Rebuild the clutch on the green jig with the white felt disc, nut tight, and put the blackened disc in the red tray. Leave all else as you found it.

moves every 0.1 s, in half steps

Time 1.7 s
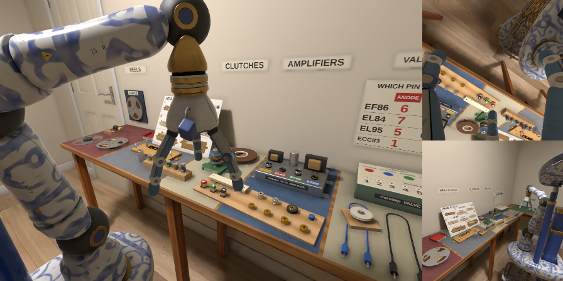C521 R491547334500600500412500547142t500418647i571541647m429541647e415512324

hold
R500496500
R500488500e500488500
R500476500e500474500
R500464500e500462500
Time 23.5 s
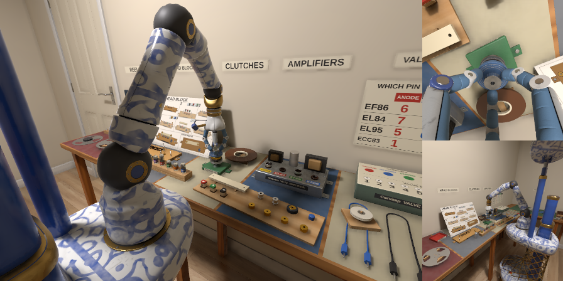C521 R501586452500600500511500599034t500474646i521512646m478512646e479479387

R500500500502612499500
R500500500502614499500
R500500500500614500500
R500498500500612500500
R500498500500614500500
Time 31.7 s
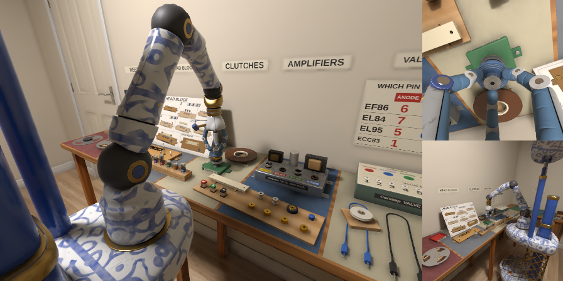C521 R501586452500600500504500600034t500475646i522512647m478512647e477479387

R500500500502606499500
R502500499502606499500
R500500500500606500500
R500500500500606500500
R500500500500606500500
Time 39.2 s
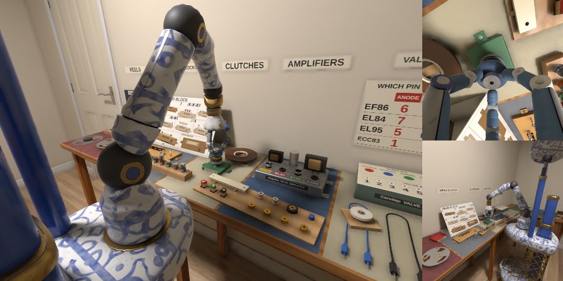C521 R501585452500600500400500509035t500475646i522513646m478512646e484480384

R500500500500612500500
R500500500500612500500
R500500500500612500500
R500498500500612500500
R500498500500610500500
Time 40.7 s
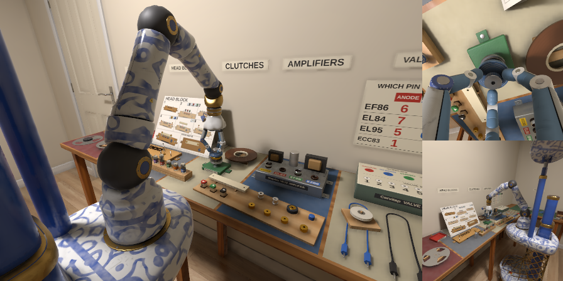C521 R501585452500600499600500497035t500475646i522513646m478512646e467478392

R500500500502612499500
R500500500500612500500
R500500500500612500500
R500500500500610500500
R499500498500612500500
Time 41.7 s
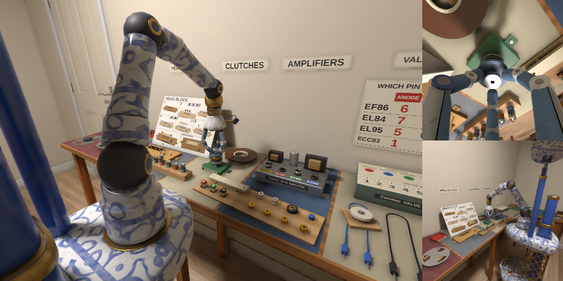C521 R501585452500600500454500411031t500476646i520512646m479512646e456480398

R501502497497570499500t500505500i496498500m504498500e422536548
R498500501500544500500t500499500i496498500m504498500e427538545
Rt500503499i498498499m503498499
R502498499500502500500t500508496i491495495m508495495e488508507
Rt500511495i488493493m511494494
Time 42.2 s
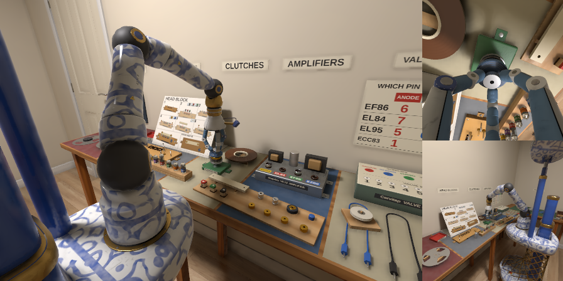C521 R500585452499600500428500431025t500479647i517510646m483509646e444486406

Rt500510496i489494494
R502498499
R502498499500494500500i489493494
R502498499500458500500t500510496i488493494m511494494e497500502
R500498500500416500500
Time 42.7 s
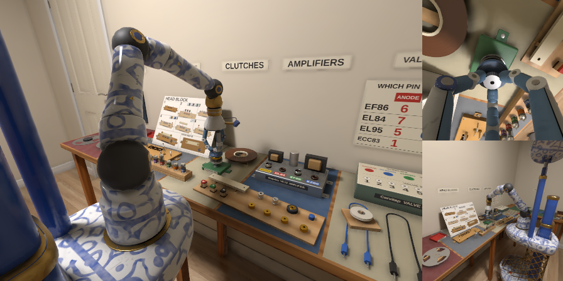C521 R501586452500600500437500423023t500480646i516510646m483509646e444486406

R500498500500394500500t500510495i487492493m513493493
R500498500500388500500t500512495i486490492m514492492
R500498500500388500500i485490491m516492491
R500496500500388500500m516492492
R500496500501388502500
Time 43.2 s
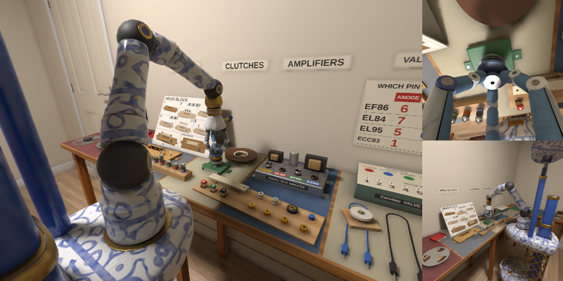C521 R501586452500600499531499405023t500480646i516511646m484509645e451482402

R500498500501388502500
R499498498500388500500
R499496498500390500500
R500496500500388500500
R500496500501388502500
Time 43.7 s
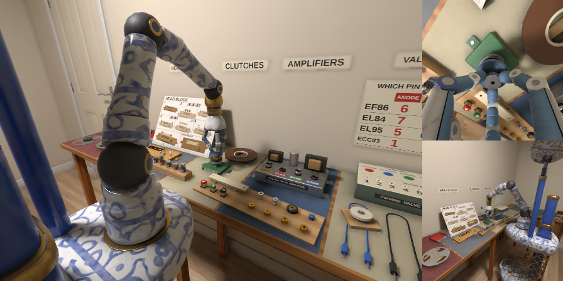C521 R501585452500600500598500478023t500481646i516511646m484510646e458480397

R497498499501390502500
R499498498500388500500
R499496498500390500500
R499496498500388500500
R499498498500390500500
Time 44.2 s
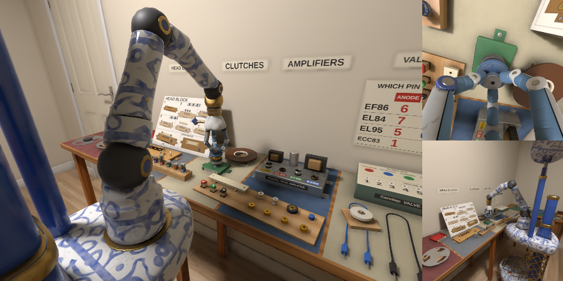C521 R501585452500600500570500572023t500481646i516511646m484510646e464478394

R499498498500388500500
R499496498498390501500
R499496498498388501500
R499498498500388500500
R499496498500390500500
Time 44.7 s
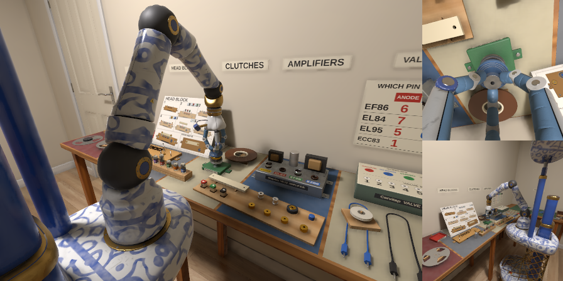C521 R501585452500600500474500597023t500481646i516511645m483510646e469478391

R499496498500390500500
R499498498500390500500i486489492m517492491
R499496498500388500500
R499496498498388501500
R499498498498390501500
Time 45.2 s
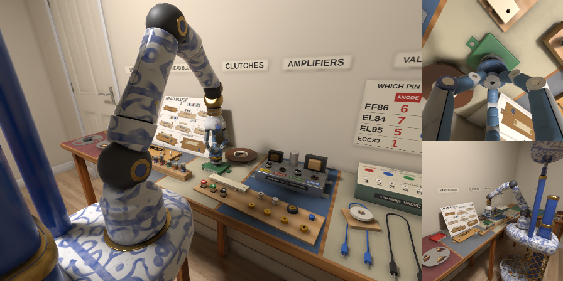C521 R501585452500600500404500528023t500480646i516510646m483510646e475478389

R501498497500388500500e512502493
R499496498500388500500
R499496498500390500500
R502498499500390500500
R500498500500392500500
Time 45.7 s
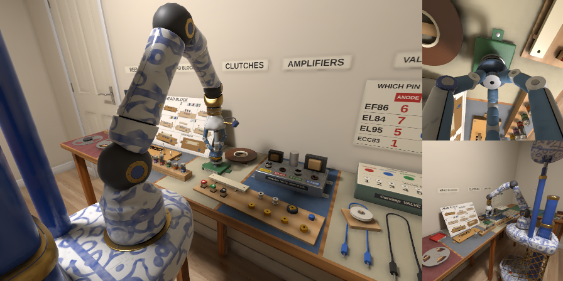C521 R501585452500600500426500432022t500480646i516510646m484510646e479479386

R500498500500430500500
R502494499500472500500
Ri484491491
R500498500
hold
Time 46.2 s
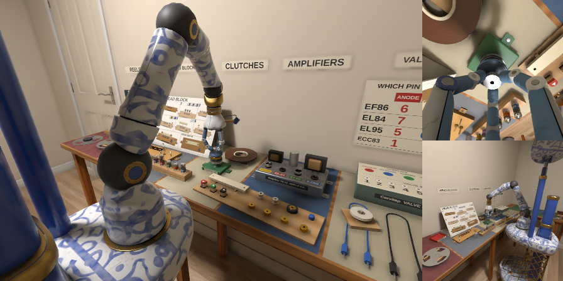C521 R501584452500600500451500413022t500480646i516510646m484510645e481479385

hold
R501488497
R506476494500504500500
R522472482500508500500
R542478468500512500500
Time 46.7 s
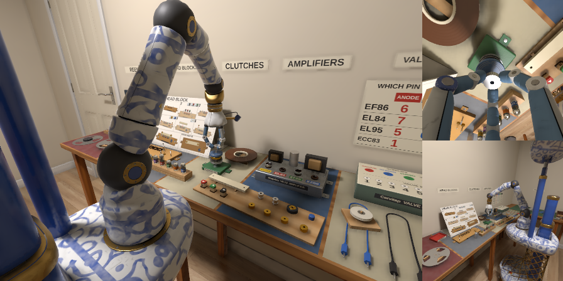C521 R503581450500600500448500414022t500480646i516510646m484510645e480478383

R560486453500518500500
R573496443500520500500
R573516443500520500500
R564538451500520500500
R548566463500522500500
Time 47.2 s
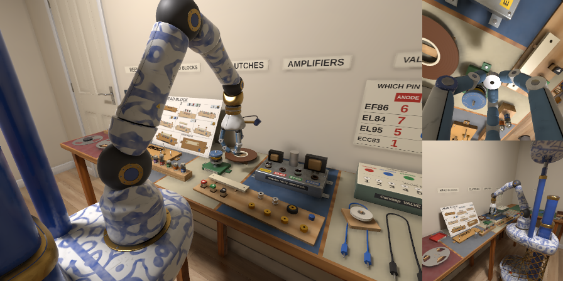C521 R520583437500600501434500425022t500480646i516510646m484510645e484477377

R533586474499522498500
R517584485499516498500
R504572495500512500500
R501552497i484491491m515491492
R500532500
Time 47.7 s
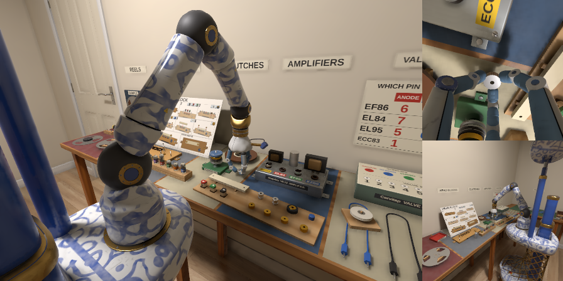C521 R525603433499600500425499434022t500480646i516510646m484510645e493484383

R498514501
hold
hold
hold
R500502500
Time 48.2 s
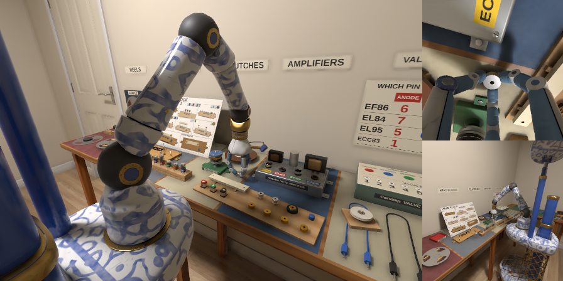C521 R525605433500600500425500434022t500480646i516510646m484509646e493485383

R500506500
R500510500
R500510500
R500506500
R500498500
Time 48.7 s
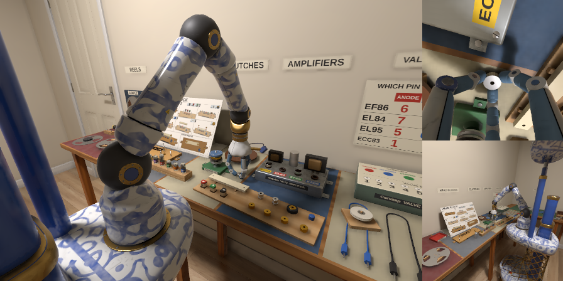C521 R525606433500600500425500434022t500480646i516510645m484509645e494486384

hold
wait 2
R500500500
hold
Rt500506497i492495496m508496496
Rt500500501i499500500m501500500
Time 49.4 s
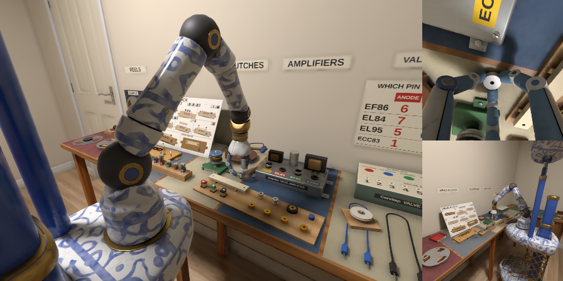C521 R525606433500600500425500434023t500480646i516510646m484509646e494486384

Rt500499500i501500500m499500500
Rt500498500i501501500m499501500
Rt500498499i501501499m498501499
Rt500498500i502501500m498501500
Rt500496500i505502500m495503500
hold
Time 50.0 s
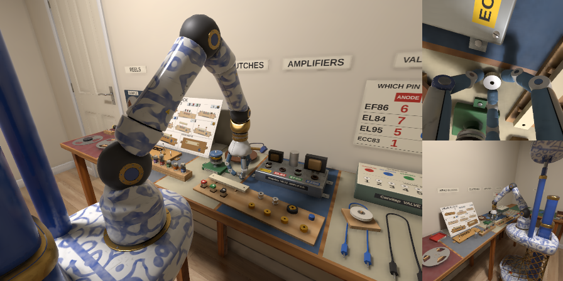C521 R525606433500600500425500434032t500475647i520513646m480512646e494486384

Rt500497500i504501501m496502501
hold
hold
R500498500
R500490500
R500474500
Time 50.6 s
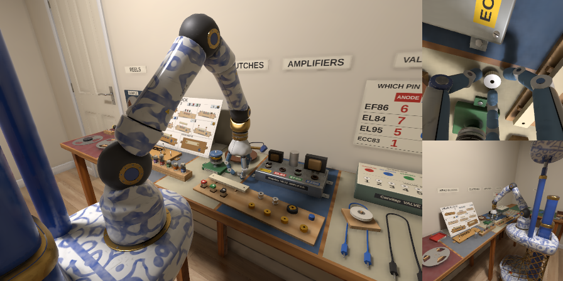C521 R525604433500600500425500434038t500473647i523513647m477513647e494485384

R498450501500506500500t500494500i505503500m495503500
R497424502500516500500t500489500i510506500m490506500
R486408511500524500500t500485500i513508500m487508500
R471404522500530500500m490506500
R452424537498532501500
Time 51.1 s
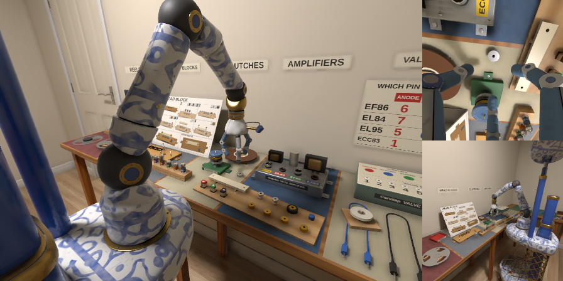C521 R520583437501600501413501450067t500458647i536521647m464521647e484477378

R432450554498532501500i502501500
R423482562500530500500
R422502560500530500500
R436516549501526502500
R460526531501516502500
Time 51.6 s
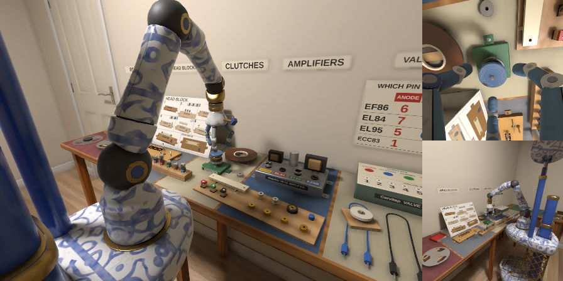C521 R502581451500600500403500474069t500457647i537521647m463521647e477477384

R480522514501510502500
R494512506500504500500
hold
hold
hold
R500512500
